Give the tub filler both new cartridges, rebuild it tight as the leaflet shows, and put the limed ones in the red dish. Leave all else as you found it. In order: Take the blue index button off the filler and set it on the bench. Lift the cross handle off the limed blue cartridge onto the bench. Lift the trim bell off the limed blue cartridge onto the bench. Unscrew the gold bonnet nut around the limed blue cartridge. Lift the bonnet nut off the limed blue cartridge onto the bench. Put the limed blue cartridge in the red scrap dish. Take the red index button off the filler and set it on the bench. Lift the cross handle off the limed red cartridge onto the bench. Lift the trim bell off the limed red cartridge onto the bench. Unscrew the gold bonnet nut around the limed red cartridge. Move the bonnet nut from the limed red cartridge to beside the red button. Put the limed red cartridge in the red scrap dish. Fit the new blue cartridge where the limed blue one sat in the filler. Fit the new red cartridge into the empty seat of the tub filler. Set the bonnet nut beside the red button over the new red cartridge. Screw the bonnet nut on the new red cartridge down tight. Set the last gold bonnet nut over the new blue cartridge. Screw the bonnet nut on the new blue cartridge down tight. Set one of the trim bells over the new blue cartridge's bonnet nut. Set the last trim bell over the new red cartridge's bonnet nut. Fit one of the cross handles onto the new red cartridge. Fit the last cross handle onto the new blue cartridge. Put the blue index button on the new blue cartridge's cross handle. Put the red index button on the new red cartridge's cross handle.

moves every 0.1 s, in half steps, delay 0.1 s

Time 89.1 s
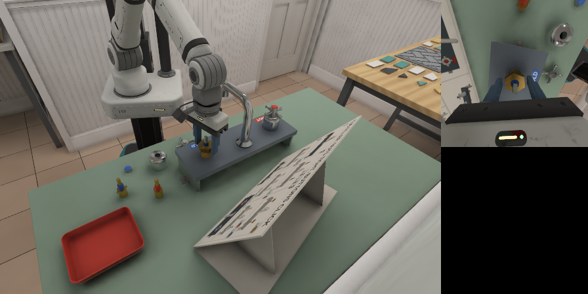C543 R499625381500600500430500571054e448528449

R500498500500602500500
R500498500500602500500
R500500500498602499500
R500500500498604499500
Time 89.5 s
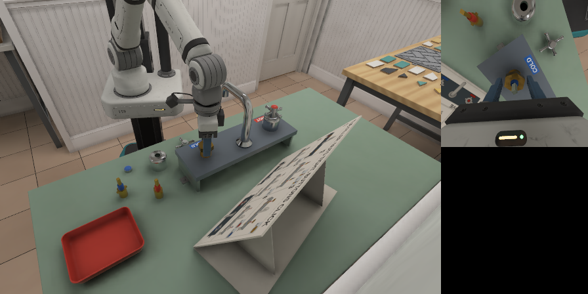C543 R499625381500600500498500600054e448528449

R499500502500604500500
R499500502501602498500
R500500500501602498500
R498498499500602500500
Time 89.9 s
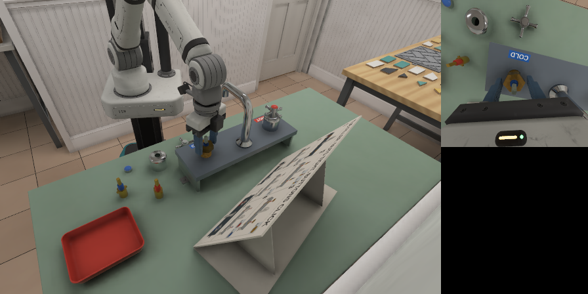C543 R499625381500600500568500574054e448528449

R500500500500602500500
R500500500500604500500
R500500500500604500500
R500500500500602500500
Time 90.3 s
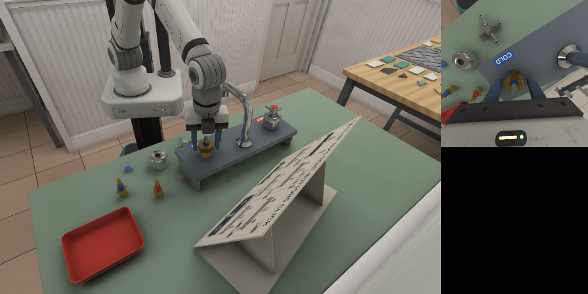C543 R499625381500600500600500506054e448528449

R500500500500602500500
R500498500498576499500
R500498500498536499500
hold
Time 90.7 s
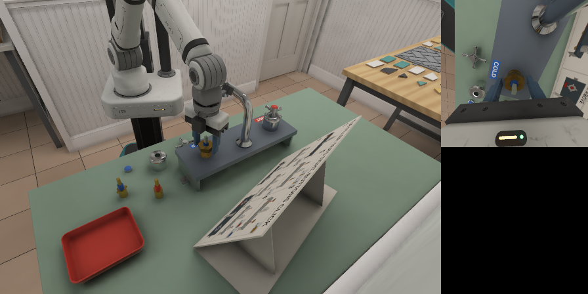C543 R499625381500600500583500445054e448528449

R500500500500500500460
R500500500500498500460
R499500502500500500460
hold
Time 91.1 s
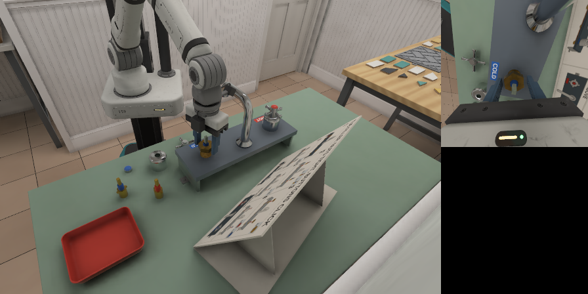C543 R499625381500600500579500438053e448528449

R500500500500500500460
R500500500500498500490
R500500500500498500490
R500498500500474500490
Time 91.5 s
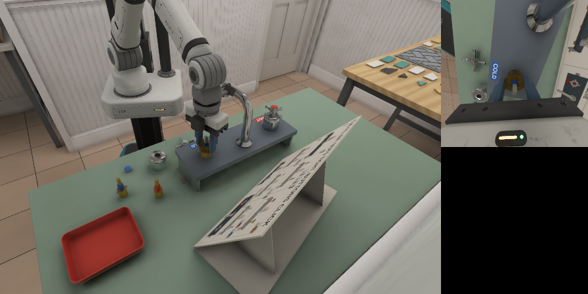C543 R499625382500600500579500438040e448528449

R500498500500432500500
R500498500502404501500
R500498500502396501500
R500498500502396501500
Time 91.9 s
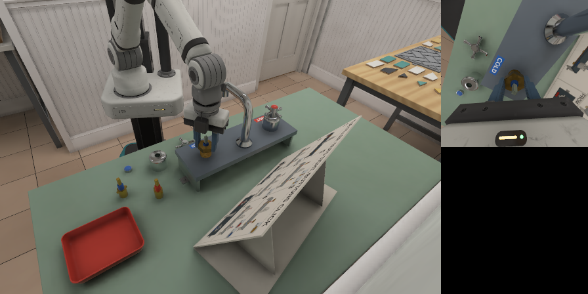C543 R499625382500600500597500476040e448528449

R500498500502396501500
R500496500502396501500
R500496500499394502500
R500496500499394502500
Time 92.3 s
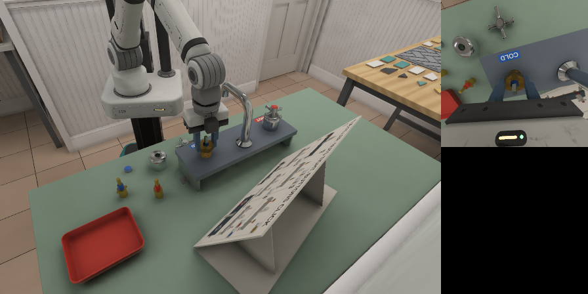C543 R499625382501600500586500550040e448527449

R500496500499396502500
R500496500499396502500
R500496500499394502500
R500496500499394502500
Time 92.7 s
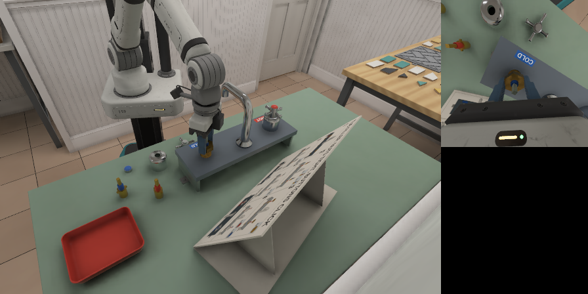C543 R499625381501600500526500596040e448528449

R500496500499396502500
R500496500499396502500
R500496500499396502500
R500496500499396502500
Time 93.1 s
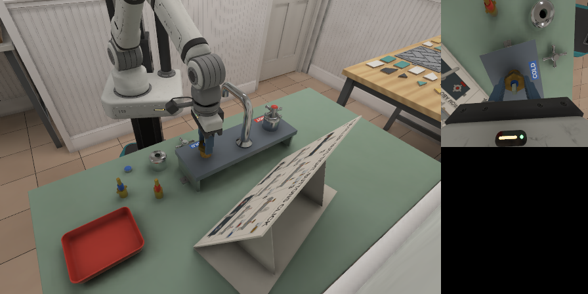C543 R499625381500600501460500592040e448528449

R500496500499394502500
R500496500499394502500
R500496500500396500500
R499498502500422500500
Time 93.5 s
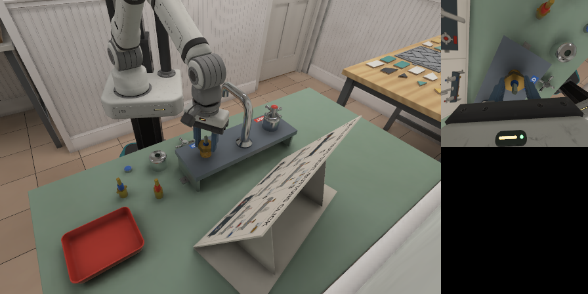C543 R499624381500600500404500528040e448528449

R500500500500464500500
hold
hold
R500494500500500500507
